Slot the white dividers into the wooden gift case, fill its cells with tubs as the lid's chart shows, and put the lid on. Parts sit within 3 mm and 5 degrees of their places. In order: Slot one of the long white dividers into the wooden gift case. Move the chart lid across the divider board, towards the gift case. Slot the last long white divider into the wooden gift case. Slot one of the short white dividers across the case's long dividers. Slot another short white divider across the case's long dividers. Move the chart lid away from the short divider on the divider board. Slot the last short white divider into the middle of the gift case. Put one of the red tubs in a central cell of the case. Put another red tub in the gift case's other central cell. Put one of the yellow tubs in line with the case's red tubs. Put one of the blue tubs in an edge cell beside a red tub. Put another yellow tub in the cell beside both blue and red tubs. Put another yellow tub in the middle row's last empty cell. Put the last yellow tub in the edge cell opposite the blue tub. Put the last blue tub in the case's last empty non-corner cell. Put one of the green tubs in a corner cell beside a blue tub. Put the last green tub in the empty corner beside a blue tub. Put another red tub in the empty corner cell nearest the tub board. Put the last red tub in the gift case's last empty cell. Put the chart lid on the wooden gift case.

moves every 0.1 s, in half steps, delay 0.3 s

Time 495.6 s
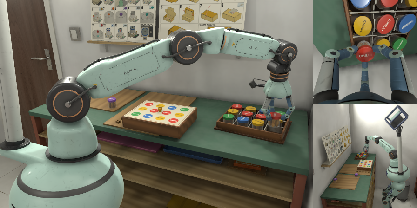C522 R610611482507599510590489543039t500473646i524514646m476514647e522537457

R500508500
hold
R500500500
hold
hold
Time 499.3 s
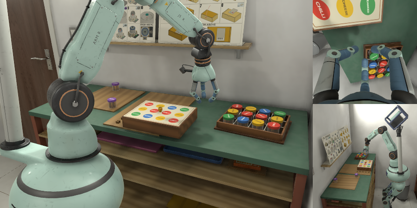C522 R544597505509599514588486545035t500474647i522513646m478513647e476486463

R399508535
R397510536501498502500
R403510534503498500500
R418512531
R436518525
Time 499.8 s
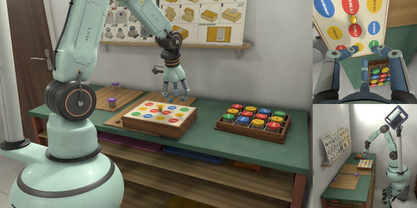C522 R515599515510598515587484546035t500474647i522513646m478513647e461480463

R465520513
R486520505
R497512502
R500506500
hold
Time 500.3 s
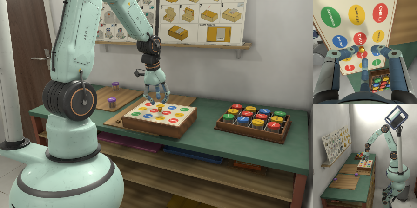C522 R498603521510598516587483547035t500474647i522513646m478513647e455478464

hold
hold
R506510491
R510522483
R508530487
R504530495
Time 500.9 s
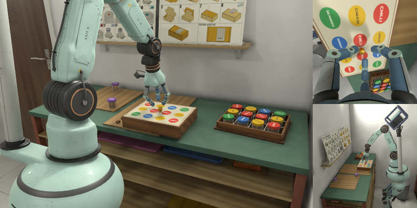C522 R498604522510598516587484547035t500474647i522513646m478513647e456479465

R502524499
R500516500
hold
hold
Rt500505500i497499501m505497500
